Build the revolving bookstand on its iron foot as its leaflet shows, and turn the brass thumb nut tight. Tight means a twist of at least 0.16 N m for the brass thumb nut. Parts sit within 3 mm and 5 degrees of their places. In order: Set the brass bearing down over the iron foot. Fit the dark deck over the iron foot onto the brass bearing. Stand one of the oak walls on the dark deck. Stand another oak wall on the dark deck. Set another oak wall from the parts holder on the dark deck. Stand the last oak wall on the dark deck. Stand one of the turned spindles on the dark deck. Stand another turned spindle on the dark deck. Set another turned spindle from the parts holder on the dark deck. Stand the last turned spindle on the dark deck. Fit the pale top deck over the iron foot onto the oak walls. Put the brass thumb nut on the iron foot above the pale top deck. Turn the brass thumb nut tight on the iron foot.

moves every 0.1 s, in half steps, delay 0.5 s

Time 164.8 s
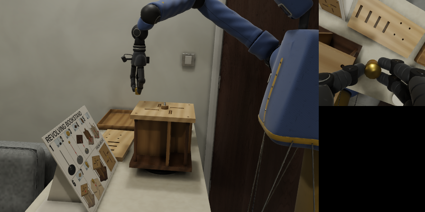C514 R473567599499600503463497593020t500477676i515520678m485520677e546449675

R567486412501446498500
R545510441501464498500
R522526471498482499500
R506522492
hold
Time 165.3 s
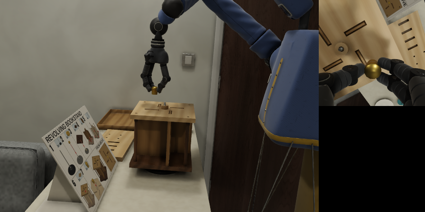C514 R494560570497600502416497555020t500477676i515520678m485520677e550438659

hold
hold
hold
R502498496
hold
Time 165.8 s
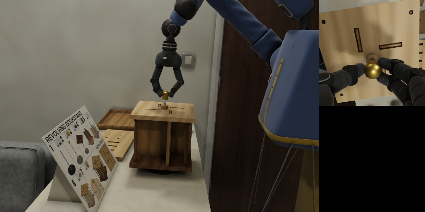C514 R504562557497600502404497528020t500477676i515520678m485520677e550437650

R502498496
R502498496
hold
hold
R501500498
